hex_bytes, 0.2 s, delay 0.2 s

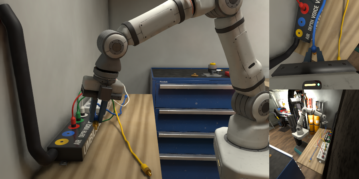R -117 238 581, -25 97 4, 90 22 36, 15. Camera 379, 0 25 97, 100 0 0

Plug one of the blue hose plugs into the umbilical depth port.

90C7C48158649686B4FFF
